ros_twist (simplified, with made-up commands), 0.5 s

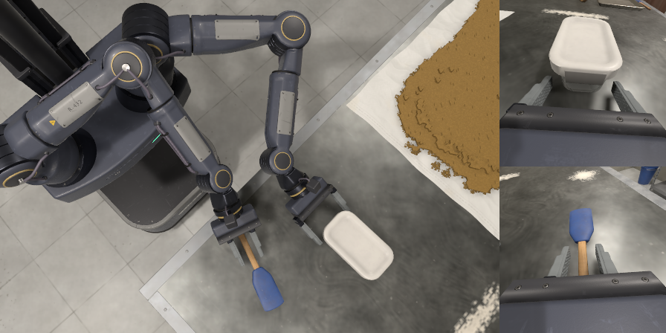R 580 18 23, 82 -30 -49, -34 -94 0, 42. L 673 220 19, 92 -1 -39, -1 -100 1, 100. Camera 593 14 1045, -17 16 -97, 71 70 -1

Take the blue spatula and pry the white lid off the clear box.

right_twist: {linear: {x: 0.001, y: -0.001, z: -0.005}, angular: {x: 0.00, y: 0.00, z: 0.00}}
right_gripper: {position: 0.042}
left_twist: {linear: {x: 0.006, y: 0.006, z: -0.002}, angular: {x: 0.01, y: -0.01, z: -0.07}}
left_gripper: {position: 0.104}
